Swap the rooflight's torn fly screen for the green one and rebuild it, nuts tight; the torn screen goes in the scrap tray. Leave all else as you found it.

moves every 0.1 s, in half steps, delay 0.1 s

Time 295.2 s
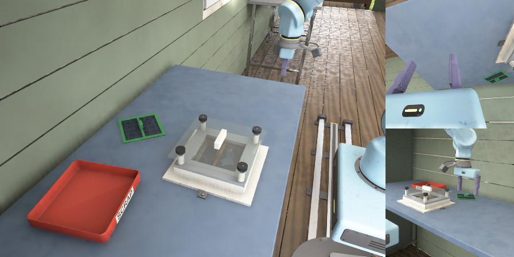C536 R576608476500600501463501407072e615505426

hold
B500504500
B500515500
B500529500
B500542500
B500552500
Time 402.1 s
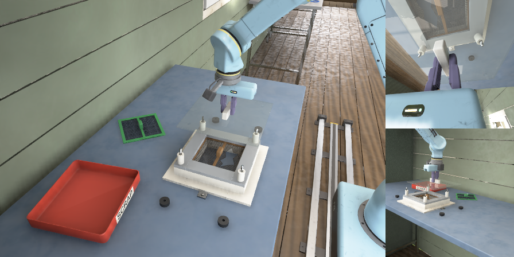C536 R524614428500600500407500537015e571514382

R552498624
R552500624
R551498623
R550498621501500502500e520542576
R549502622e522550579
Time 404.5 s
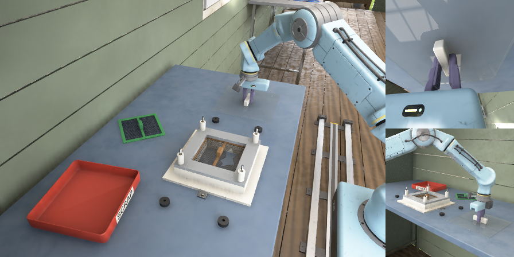C536 R551646498500600500407500537016e576554431

hold
hold
hold
R496484500
R492464502
R494430501
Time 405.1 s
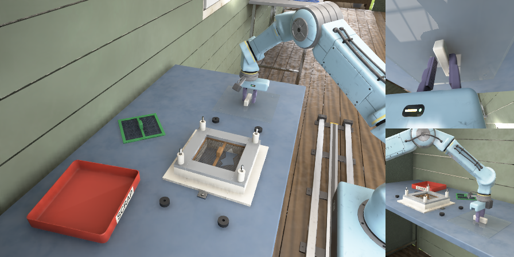C536 R551645498500600500407500537026e576554431

R498402497498498501500
R498386476498486501500
R497392451500472500500
R492420417500454500500
R491450390500440500500
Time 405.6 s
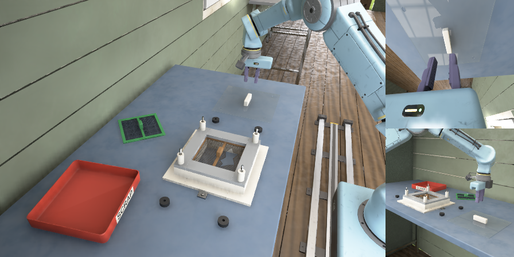C536 R550620493500600500404500527026e578539422

R490478377500432500500
R491494374500428500500
R488500373500428500500
R487500372500428500503
R490500372499428498500
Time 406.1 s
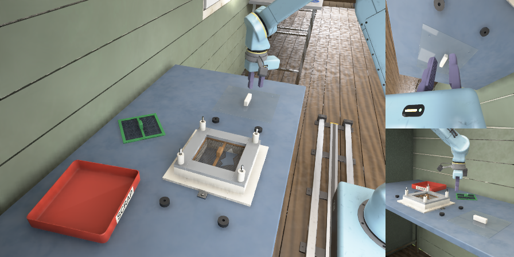C536 R548614460499600500406500466026e585518403

R491500374499428498500
R489500375498430501500
R491502379498434501500
R492524405500448500500e507486475
R495546438500464500500
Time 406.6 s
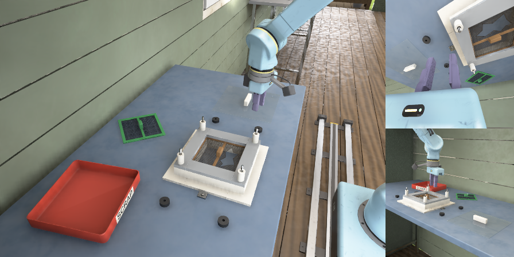C536 R545614426500600500448500415029e590507386

R498562471
R500566491500496500500
R500566500
R498558501
R500538500
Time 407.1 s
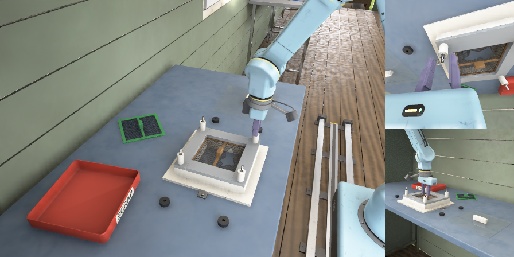C536 R545630418500600500463500407029e584512391

R501518502500500500500
hold
R500502500
R500500500
hold
hold
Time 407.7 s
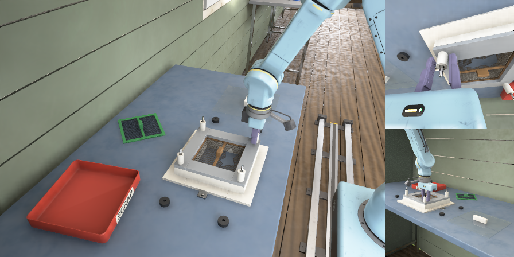C536 R545635418500600500463500407029e581514394

R502500503
R501500506500500500471
R501500506
R501500502
hold
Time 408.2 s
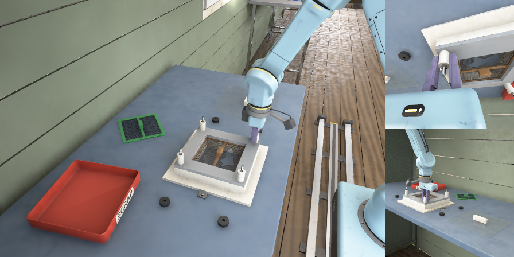C536 R545635419500600500462500407019e581514395

hold
hold
hold
hold
R500478500
R500452500
